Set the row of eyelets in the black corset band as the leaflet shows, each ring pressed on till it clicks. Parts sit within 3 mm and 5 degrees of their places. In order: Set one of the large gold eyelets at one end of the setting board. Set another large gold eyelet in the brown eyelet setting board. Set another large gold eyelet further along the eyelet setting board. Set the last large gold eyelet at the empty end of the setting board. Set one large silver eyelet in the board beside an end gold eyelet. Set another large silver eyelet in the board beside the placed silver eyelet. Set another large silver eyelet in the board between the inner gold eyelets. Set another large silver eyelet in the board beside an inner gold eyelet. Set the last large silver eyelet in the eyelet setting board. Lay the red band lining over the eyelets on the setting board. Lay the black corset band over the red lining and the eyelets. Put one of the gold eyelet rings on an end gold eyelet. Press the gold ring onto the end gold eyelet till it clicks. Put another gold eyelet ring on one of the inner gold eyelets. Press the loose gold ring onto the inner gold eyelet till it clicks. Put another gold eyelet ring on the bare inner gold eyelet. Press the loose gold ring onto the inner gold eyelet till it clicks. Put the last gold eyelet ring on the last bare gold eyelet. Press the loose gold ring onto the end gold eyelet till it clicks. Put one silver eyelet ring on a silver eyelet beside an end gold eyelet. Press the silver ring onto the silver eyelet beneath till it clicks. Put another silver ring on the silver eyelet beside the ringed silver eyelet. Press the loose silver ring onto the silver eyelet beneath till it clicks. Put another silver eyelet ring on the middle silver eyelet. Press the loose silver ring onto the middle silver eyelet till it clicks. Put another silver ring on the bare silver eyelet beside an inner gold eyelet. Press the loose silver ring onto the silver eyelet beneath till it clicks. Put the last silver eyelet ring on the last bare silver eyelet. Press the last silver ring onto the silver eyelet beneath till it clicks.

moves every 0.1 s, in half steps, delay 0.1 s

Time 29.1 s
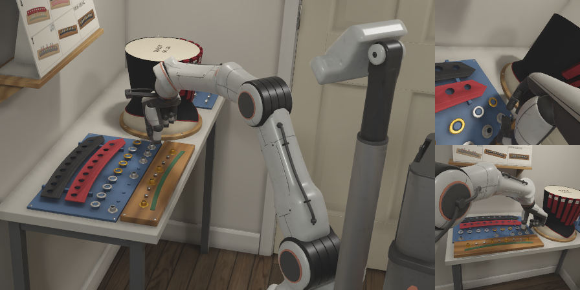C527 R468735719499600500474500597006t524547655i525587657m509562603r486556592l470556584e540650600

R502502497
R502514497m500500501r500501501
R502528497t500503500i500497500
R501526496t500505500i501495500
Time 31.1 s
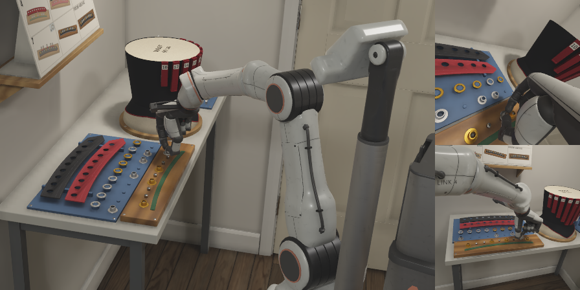C527 R482733699499600502459498591000t524551655i526580657m509562591r486558581l469559574e553638582

hold
hold
R499510497t502516492r499502499
R499520497
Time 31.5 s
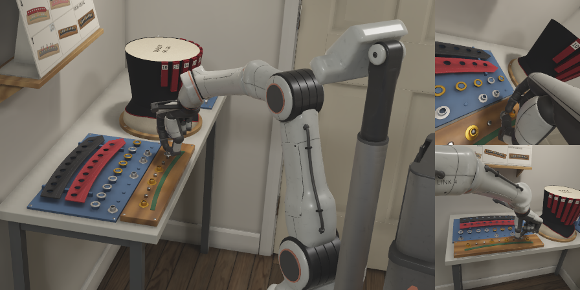C527 R482734699500600501459499591000t524551655i526580657m509564589r486560580l469559572e554638581

R499520497
R501512496
R502506497
hold
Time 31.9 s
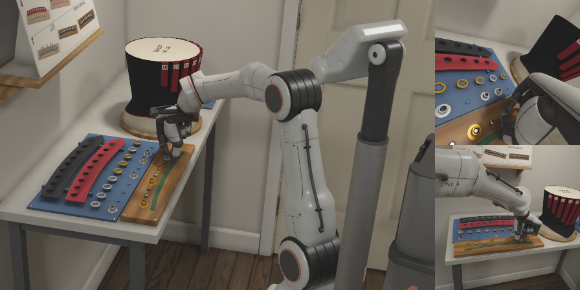C527 R482737699500600500459500591000t525552655i526580657m509564589r485561579l469560572e553639583

hold
hold
R501500496t501508496i501493496
R501498496t499500500i500499500
Rt500499500i500501500
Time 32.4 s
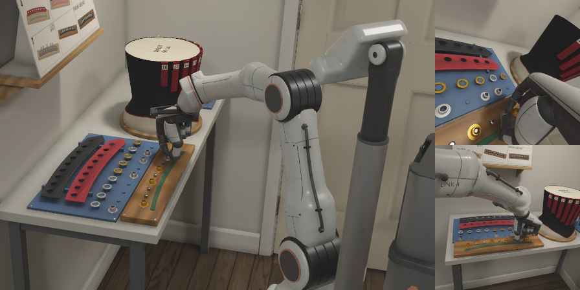C527 R482737699500600500459500591000t525552655i526580657m509564589r485561579l469560572e553639583

R501494498t500498500i500502500
R497486501t501497500i500503500
R487478506502504501500t500498500m500499505r500498503l501498503
R458482520500512500500t500497500i499504500m500498510r500499505l500498505
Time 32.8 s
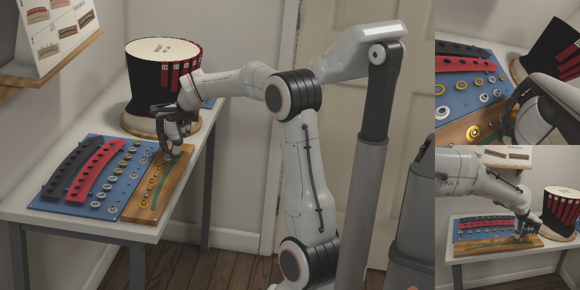C527 R481735700500600500459499591002t525549655i526583657m509564589r485561579l469559572e553639583

R432492534500520500500m500498510r501496507l501497508
R430508533500520500500m499500509r500498508
R447512525503516499500m499500506r500499506l500500504
R473508511503508499500m500500503r500501505l501500502
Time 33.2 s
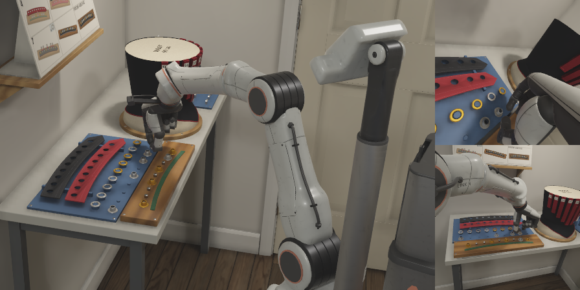C527 R469734707500600500472500596006t525547655i525586657m509561602r486557589l469556581e545644590

Rt500500499m500500502r500500503l501500502
R501500498r500500503l501500502
Rl500500502
R502504497m500501501l500499502
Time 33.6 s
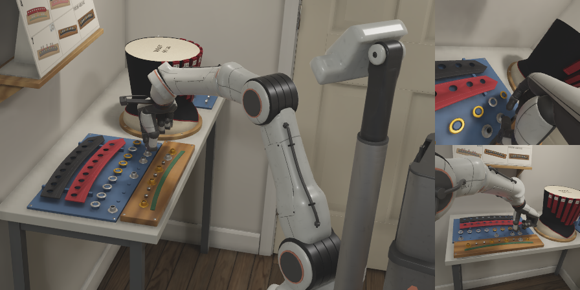C527 R466735708500600500474500596006t525547654i525587657m509561605r486557593l470556583e542645592

R501516496
R501528496t500502500i500497499
R502526497t500505500i501494499
R502512497
